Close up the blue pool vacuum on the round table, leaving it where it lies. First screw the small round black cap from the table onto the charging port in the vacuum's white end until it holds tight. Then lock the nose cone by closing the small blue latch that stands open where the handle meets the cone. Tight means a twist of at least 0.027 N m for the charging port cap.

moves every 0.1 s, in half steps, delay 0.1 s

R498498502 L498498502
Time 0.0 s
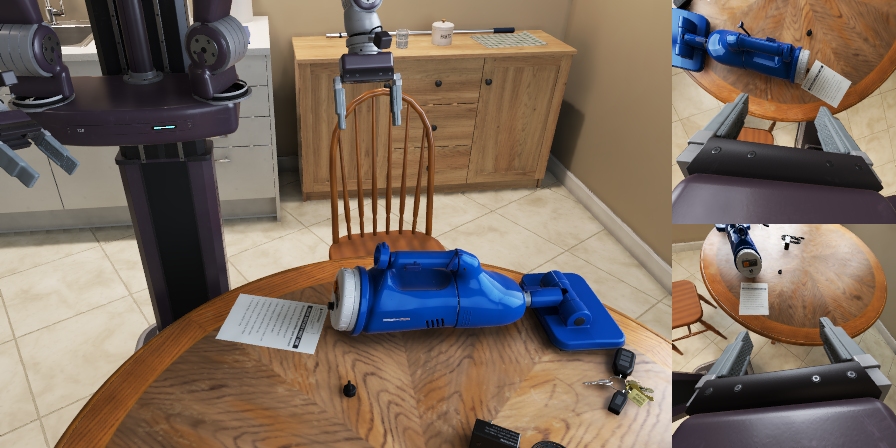C533 R383605449575560471484473405094e341506491 L516599487506591459401501486094e464499527

L498492491498496500500
L496484475496492497492
L493472450493486495500
R498500500 L490462423487478492495
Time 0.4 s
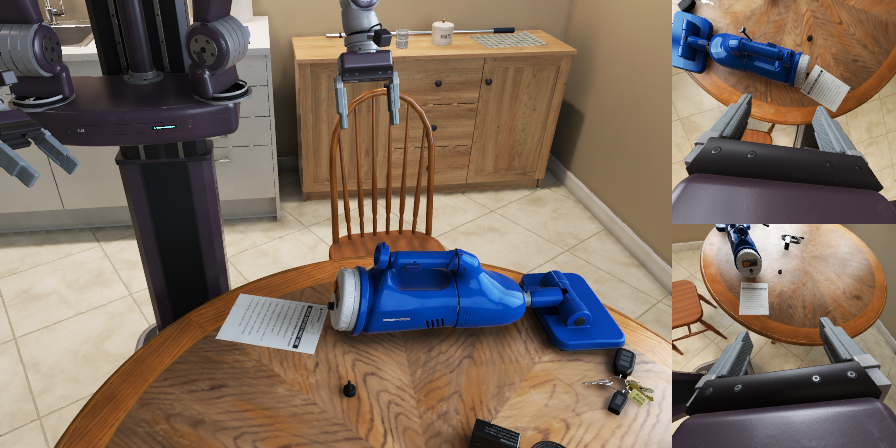C533 R383605449574560471484473405094e341505491 L516596482511590457402502480086e461498526

L487464404483470491500
L484474397483468491494
L487494396481468490500
L488516398481470490496
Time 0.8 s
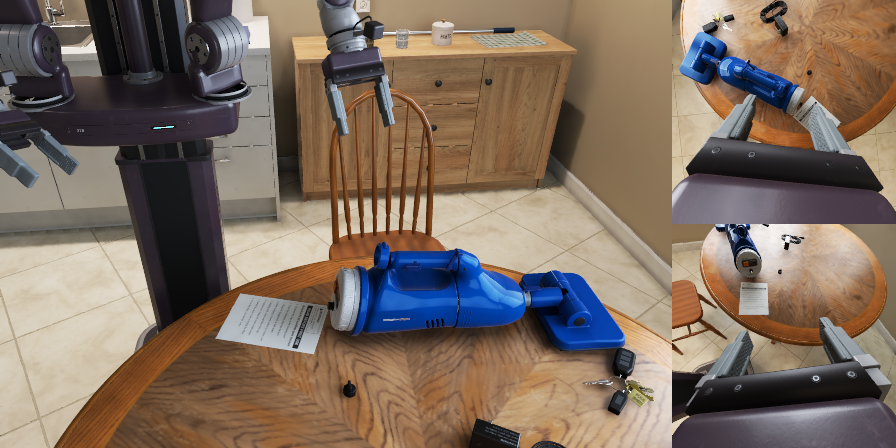C533 R383605449574560471484473405094e341506491 L514592463525584452408506461075e457497523

L490538409483472491500
L490556419485474491500
L490568431487478494496
L489576439489480494500
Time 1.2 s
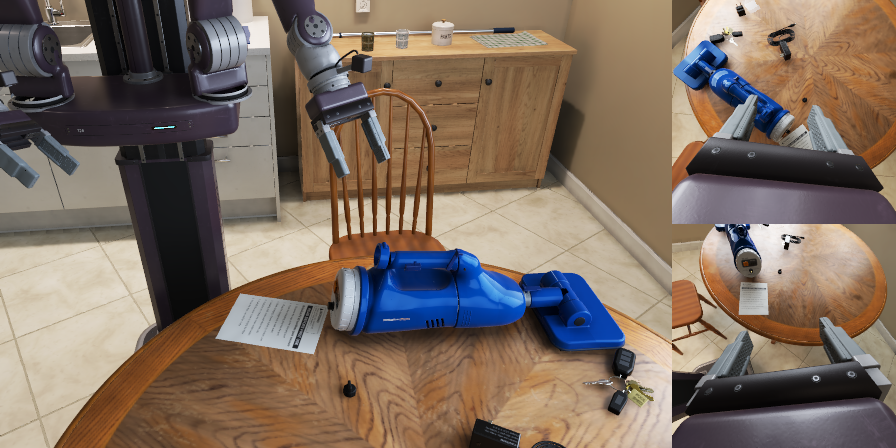C533 R383605449574560471484473405094e341505491 L512602444540577451418506443067e457507513

L490584443489482494500
L489588447489484494500
Re500500498 L491592452491484494495e499602459
Re501500496 L492594454491484494500e503588448
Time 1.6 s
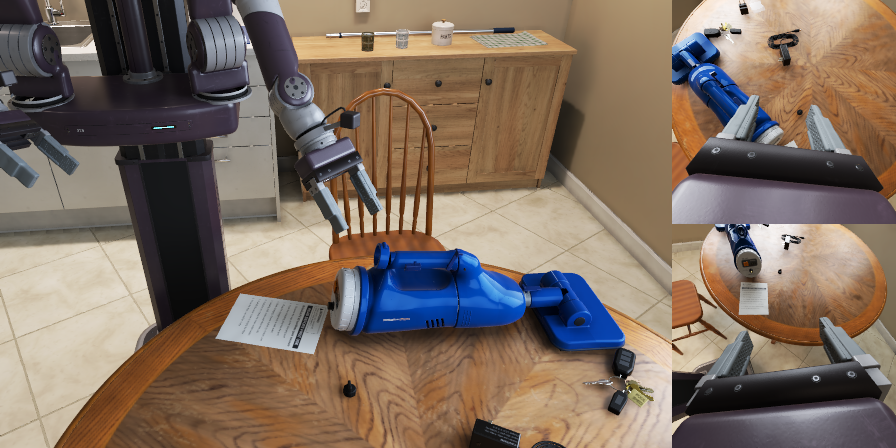C533 R383605449574560471484473405094e341505491 L511620432549573452427505432062e456529506

Re501500496 L494596454491486494497e507586440
Re501500496 L494596456491486494500e508584436
L493596458491486494500
L493596460491488496500
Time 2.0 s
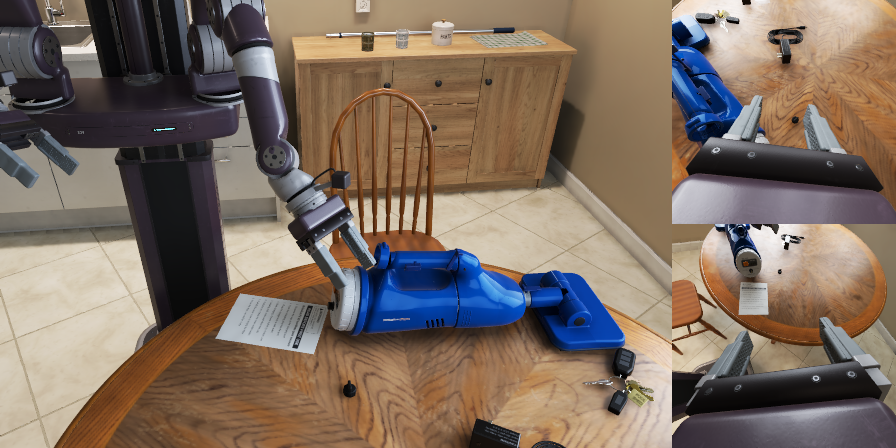C533 R383605449574560471484473405094e341505491 L510641422557568455435504424059e458547493

L492598464492488497496
L492598464493488495500
L492598464493488495500
L492596464492490497500
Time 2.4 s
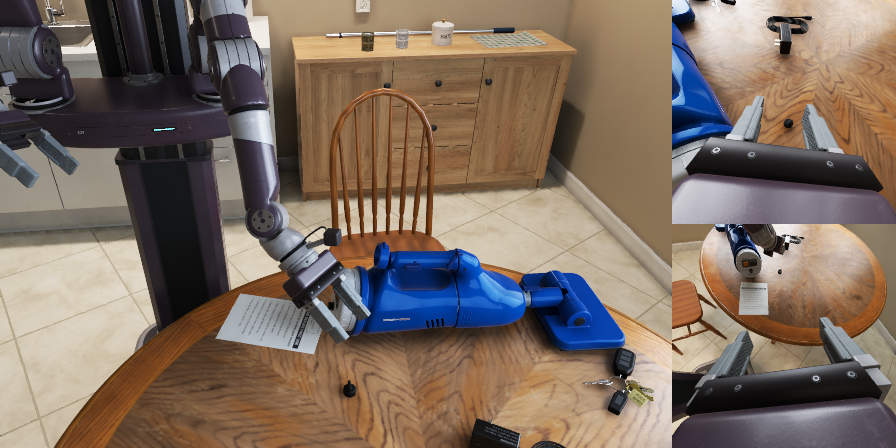C533 R383605449574560471484473405094e341505491 L509664413564564458444502417055e457573479

L493584470492492497497
L495562481494494497500
L496536491
L496514497498500500500
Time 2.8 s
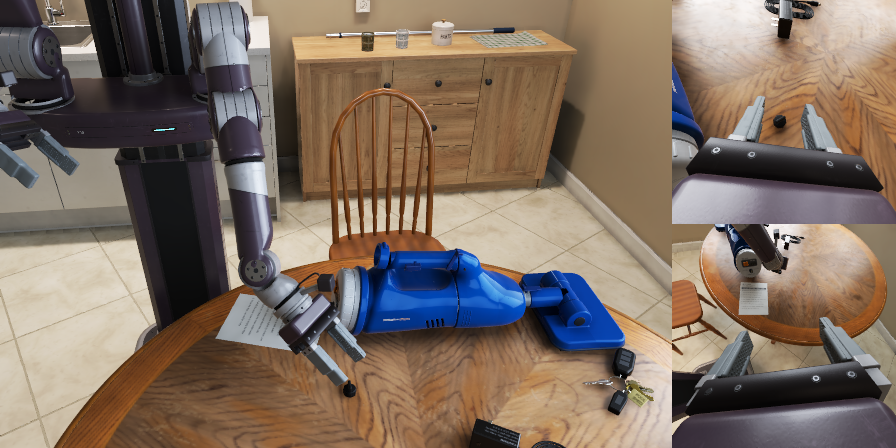C533 R383605449574560471484473405094e341505491 L508678408568561459448501415052e456588475

L498502502498500500500
hold
hold
hold
hold
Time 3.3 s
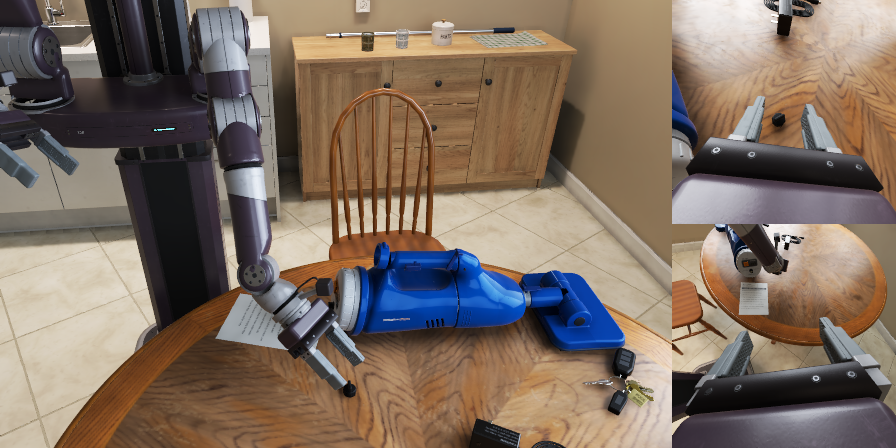C533 R383605449575560471484473405094e341505490 L508679408568561459448500415052e456590474

L502496502
hold
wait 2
L502508500500500500496
L504518501500500500490
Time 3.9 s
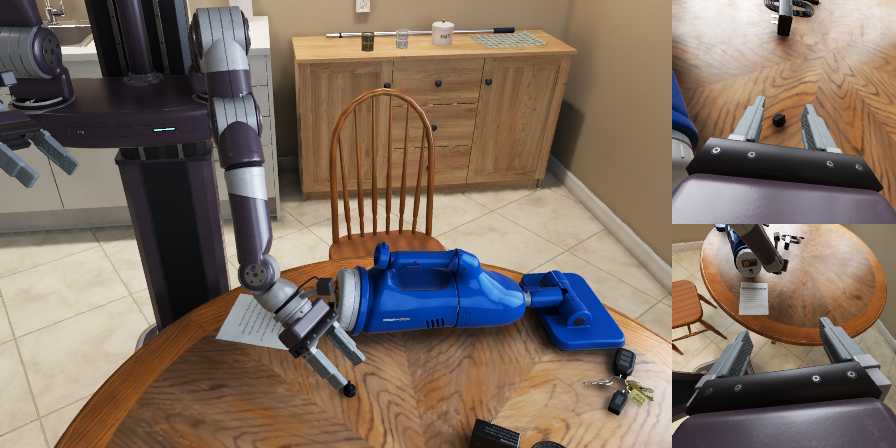C533 R383605449575560471484473405094e341505490 L508678408568561459448500415052e456590474

L506528501
L504534501
L502530502
L500518502500500500496
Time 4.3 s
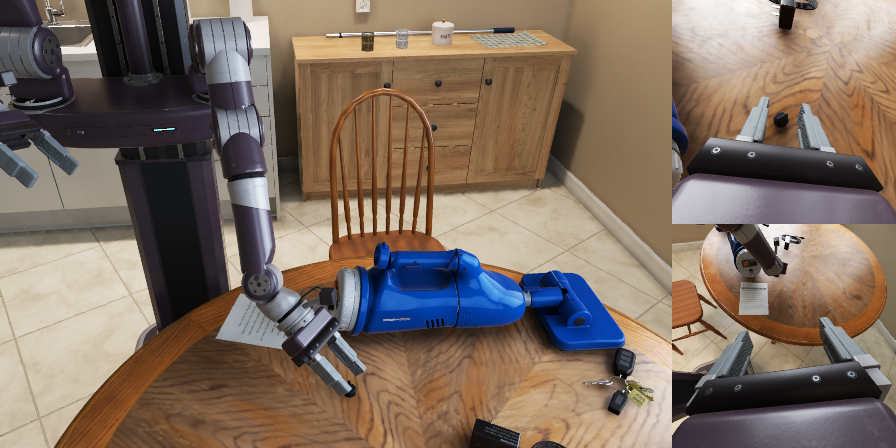C533 R383605449574560471484473405094e341505491 L509686408568561459448500414042e456598474

L500508502
L500504502
L500500500
hold
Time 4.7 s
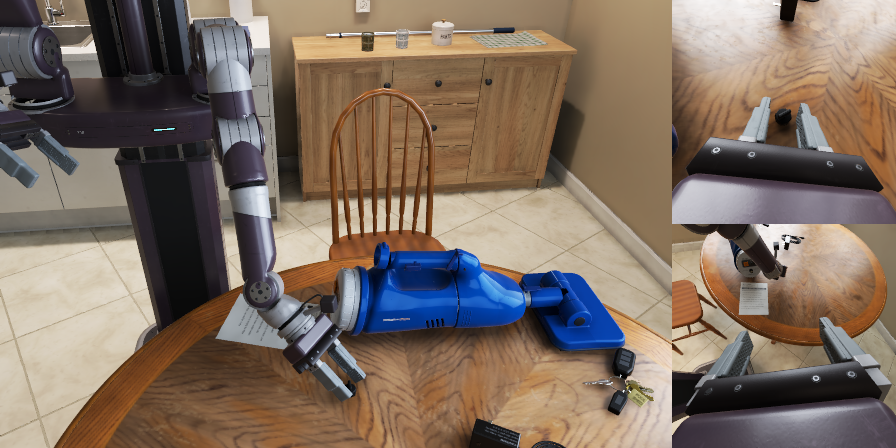C533 R383605449575560471484473405094e341505491 L509688408568561459448500414038e457599474

hold
L498498502498500500462
hold
hold
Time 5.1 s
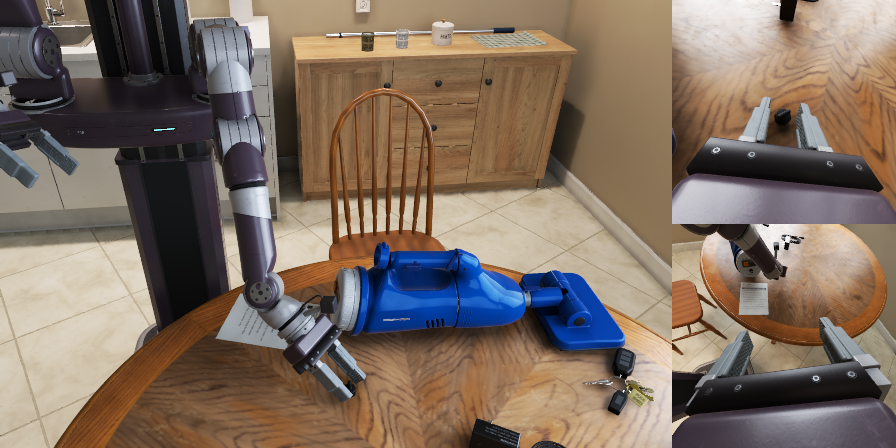C533 R383605449575560471484473405094e341505490 L509688407568561459448500414022e456600474

L500496502
hold
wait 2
L500492502505506497500
L497486504509510494500
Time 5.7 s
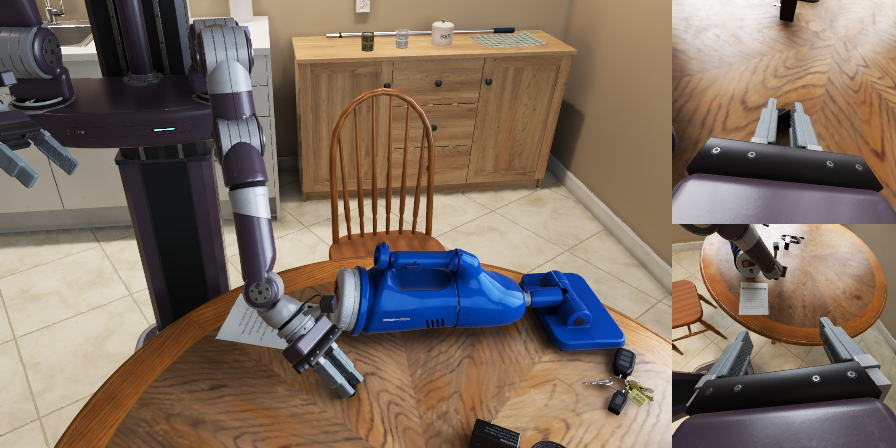C533 R383605449575560471484473405094e341505490 L509688407568561459448500415021e456599475

L495478505514516490500
L490474510521522488500
L485474514523526488500
L481476515523526488500
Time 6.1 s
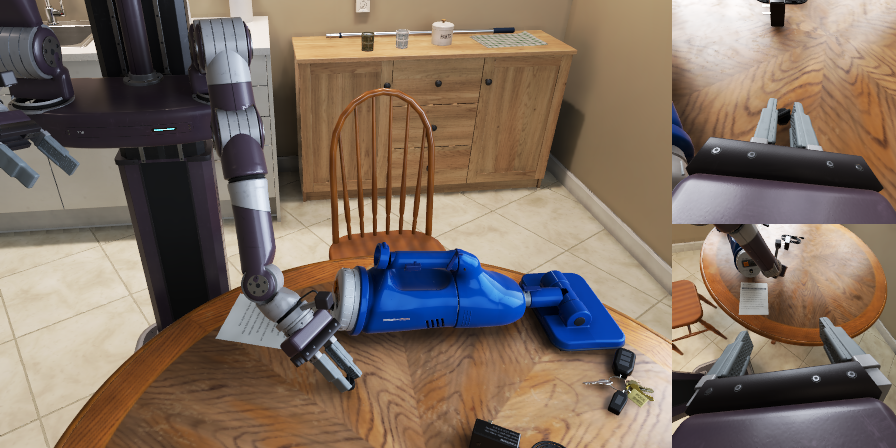C533 R383605449575560471484473405094e341505490 L508684408567561457439512422021e456594475

L478478518523526486500
L476482520523526486500
L476484522523526486500
L475484524525528486500
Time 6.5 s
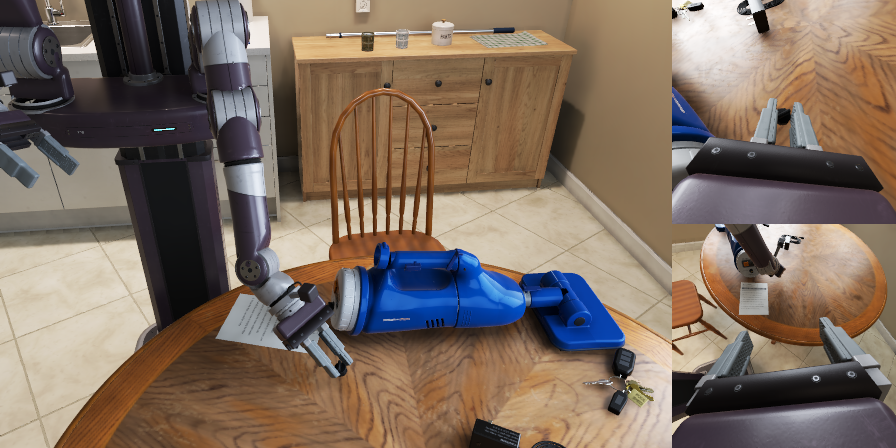C533 R383605449575560471484473405094e341505490 L503679412564562454426532441021e455585476

L473486526525526486500
L473488526523526486500
L473490526523526486500
L473492528523526486500
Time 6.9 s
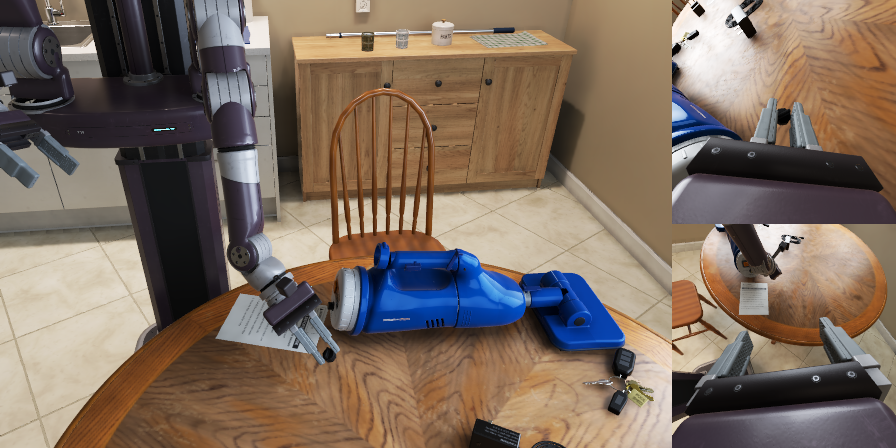C533 R383605449575560471484473405094e341505490 L497676417561564453421549464021e453578478

L472494529523526486500
L475494528523526486500
L475494528523526486500
L474496530523528486500
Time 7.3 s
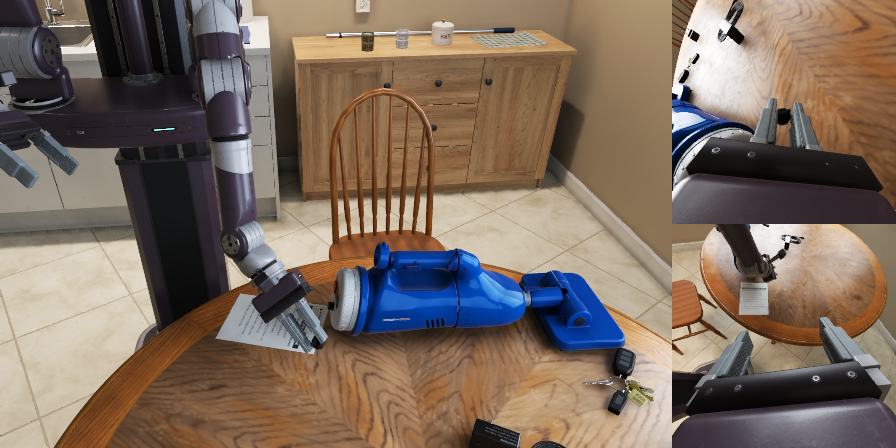C533 R383605449575560471484473405094e341505490 L492675422558565452421560486021e451575479

L477498528523526486500
L479498529523526486500
L480498529525526486500
L480500529523526488500
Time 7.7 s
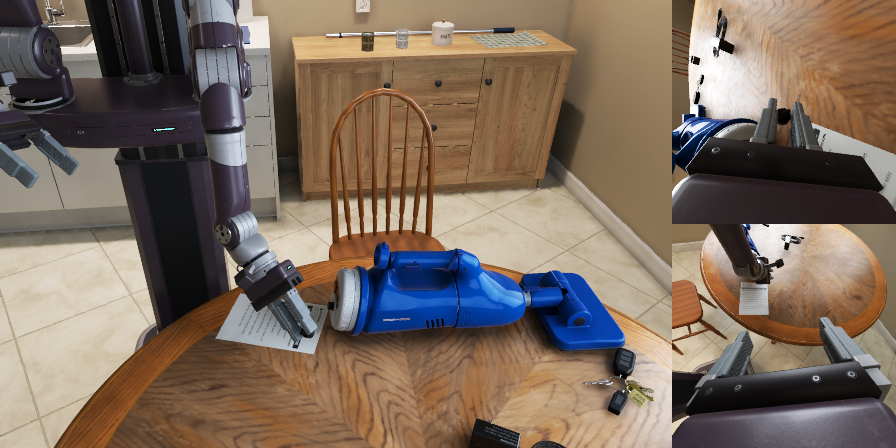C533 R383605449575560471484473405094e341505490 L486675429555568452429569516021e449570480

L483502527523526488500
L487502528523526486500
L489502526523526486500
L491504527523526486500
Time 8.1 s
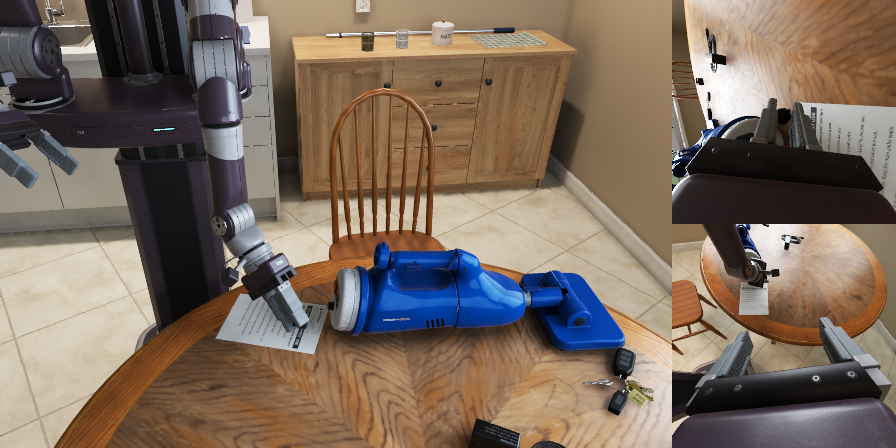C533 R383605449575560471484473405094e341505490 L483675435553571453442570541021e449567481

L495506526523526486500
L502508525523526486500
L508508522523526488500
L512510521523526488500
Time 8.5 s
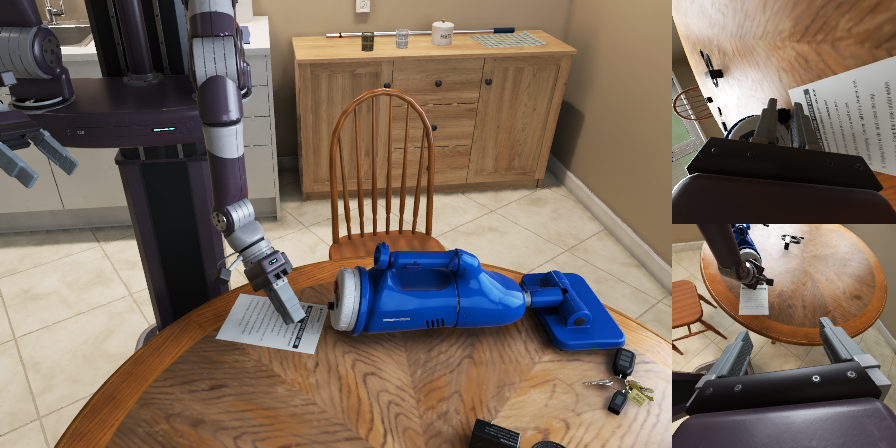C533 R383605449575560471484473405094e341505490 L482677439551573455457567560021e449567481

L519512518523526486500
L526512515521524486500
L524508511516518491500
L517504505509510496500
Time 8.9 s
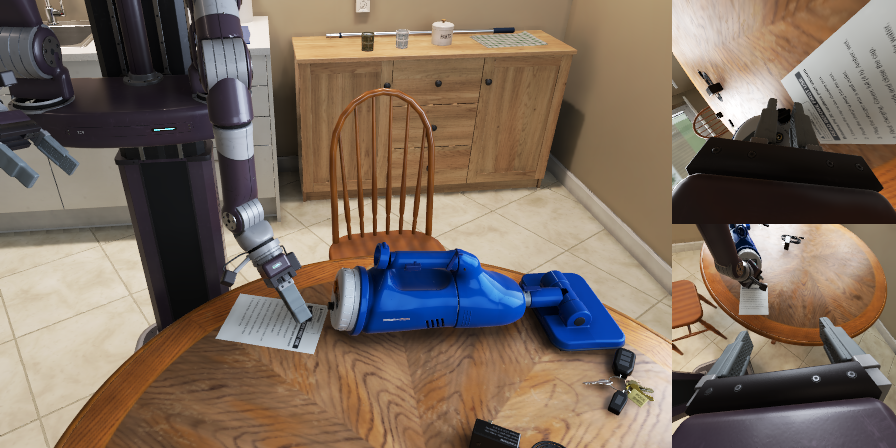C533 R383605449575560471484473405094e341505490 L487680443550576458478558578021e455568480

L508502503505504497500
L502500502
hold
hold
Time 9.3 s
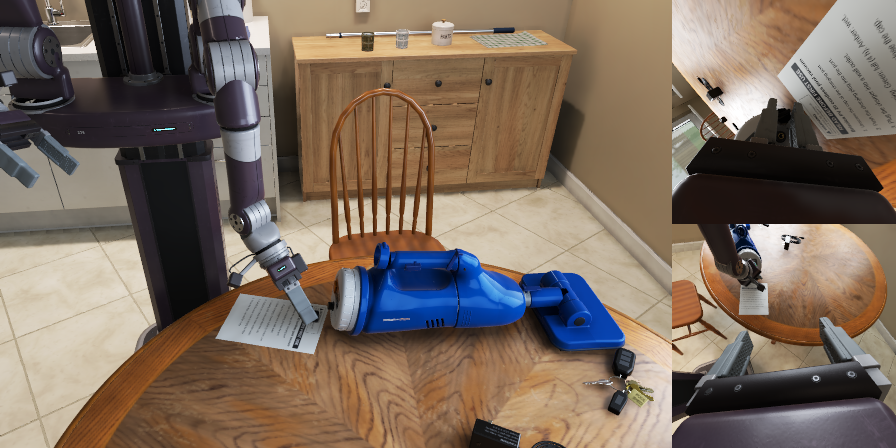C533 R383605449575560471484473405094e341505490 L489680443550576459481556581021e455568480

L501494506
L502488513
L505484517
L511484520
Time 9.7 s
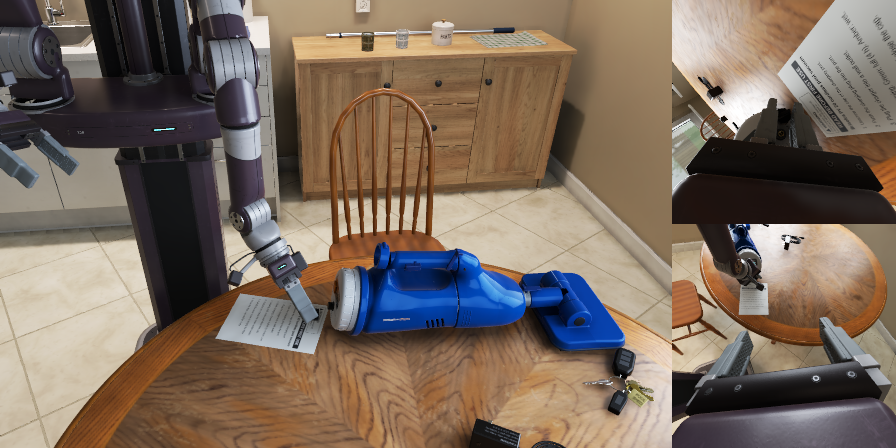C533 R383605449575560471484473405094e341505490 L489679444550576459481556581021e456567481

L515488517
L518494513
L515496507
L509498504
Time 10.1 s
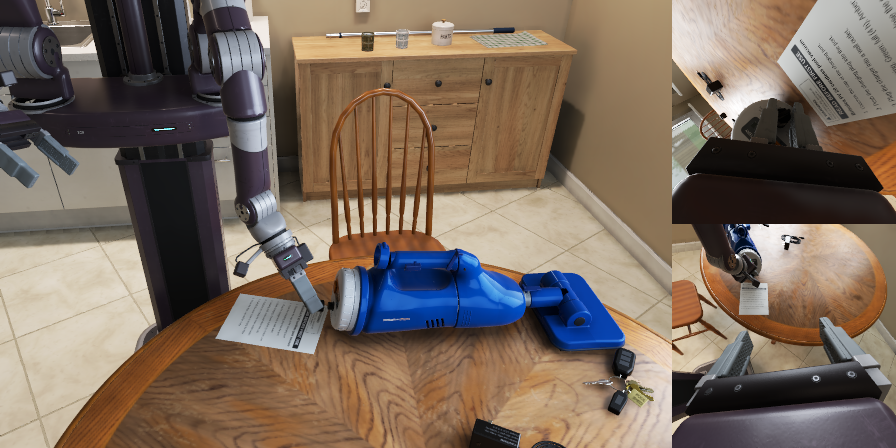C533 R383605449575560471484473405094e341505490 L492677448550576459481556581021e459565483

L506498503
L504498503
L504498503
L504500501
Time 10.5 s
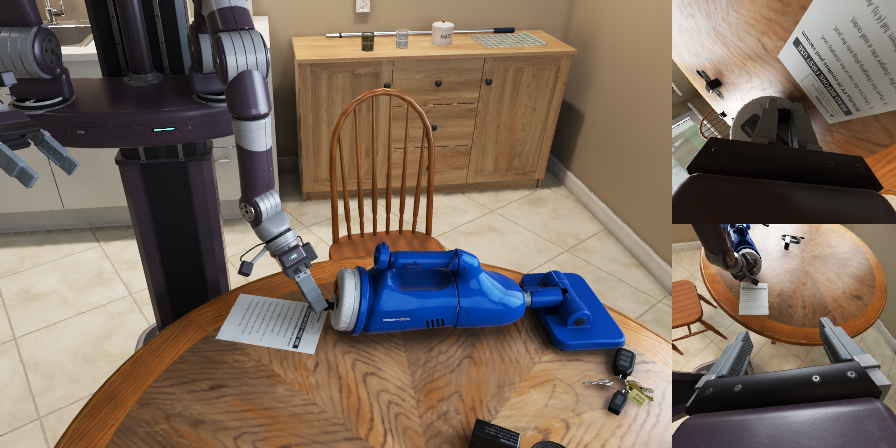C533 R383605449575560471484473405094e341505490 L493677448550576459481556581021e459565483

L506500501
L508500501
hold
hold
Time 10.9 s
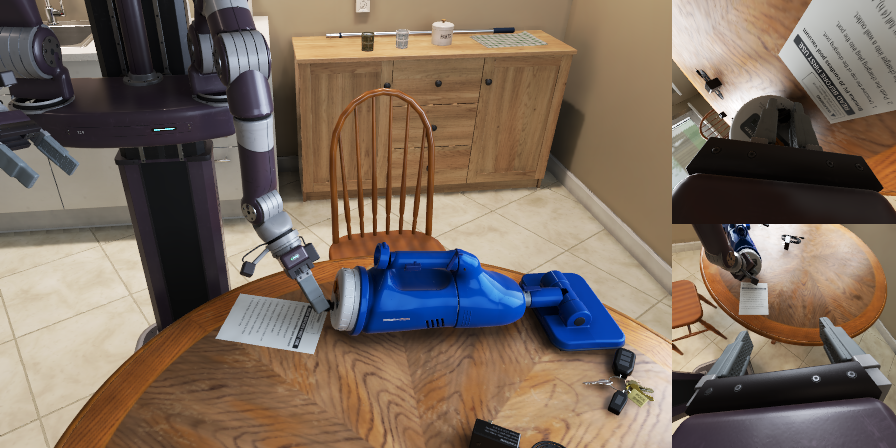C533 R383605449575560471484473405094e341505490 L494677448550576459481556581021e460565484

hold
hold
hold
L504500503
L508500503
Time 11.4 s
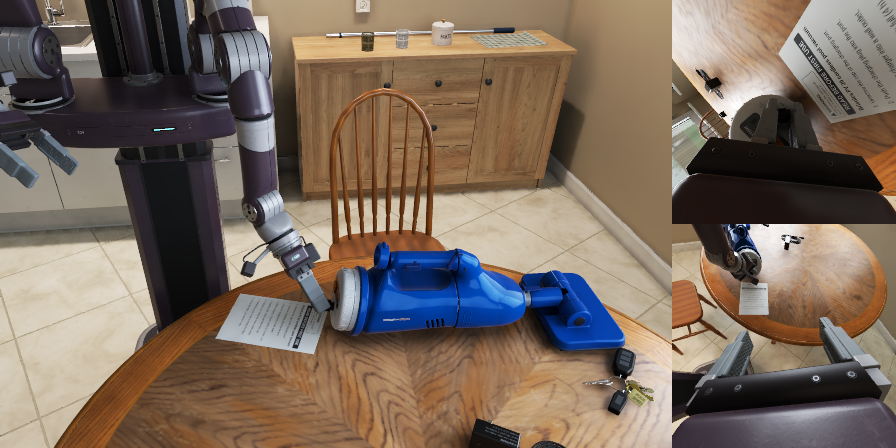C533 R383605449575560471484473405094e341505490 L495677448550576459481556581021e460565484

L506500503508502501500
L504500503516504501500
L504500503524506500500
L504500503528506501500
